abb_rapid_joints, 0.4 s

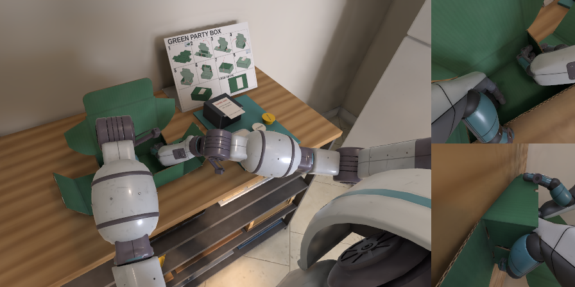R joints 41 18 -56 98 6 -44 -38, 713 109 889, 84 -14 -53, 12 99 -7, 0, tips 18 47 152, 30 65 154, 6 65 154. L joints 31 24 -12 102 26 -105 17, 614 269 898, -41 -1 -91, -91 0 41, 57, tips 21 -19 153, 30 -97 155, 6 -96 154. Torso joints 556. Base. Camera 64 425 1650, 54 -46 -71, -57 -82 9
T_ROB_R: MoveAbsJ [40.8,18.0,-56.2,97.6,5.5,-44.1,-38.4], vmax, fine, tool0;
T_ROB_R: g_MoveTo 0.0;
T_ROB_R: Set_thumb [17.9,47.4,152.4];
T_ROB_R: Set_index [30.4,65.2,153.6];
T_ROB_R: Set_middle [5.7,64.6,153.7];
T_ROB_L: MoveAbsJ [31.4,23.8,-11.7,101.9,26.4,-104.8,16.6], vmax, fine, tool0;
T_ROB_L: g_MoveTo 56.7;
T_ROB_L: Set_thumb [21.5,-19.5,153.0];
T_ROB_L: Set_index [29.7,-97.2,154.9];
T_ROB_L: Set_middle [5.6,-96.0,154.4];
Set_torso [556.4];
Set_base [0.0,0.0,0.0];

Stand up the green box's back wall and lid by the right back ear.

T_ROB_R: MoveAbsJ [39.8,17.9,-56.0,96.5,2.0,-41.1,-38.3], vmax, fine, tool0;
T_ROB_R: Set_thumb [24.4,69.9,143.9];
T_ROB_R: Set_index [29.4,52.1,147.8];
T_ROB_R: Set_middle [6.4,57.1,150.2];
T_ROB_L: MoveAbsJ [28.1,24.5,-11.3,105.6,24.3,-99.2,16.5], vmax, fine, tool0;
T_ROB_L: g_MoveTo 66.2;
T_ROB_L: Set_thumb [20.5,-21.4,153.0];
T_ROB_L: Set_index [30.8,-117.9,154.0];
T_ROB_L: Set_middle [5.6,-98.0,154.3];
Set_torso [553.9];
Set_base [-0.1,0.0,0.0];
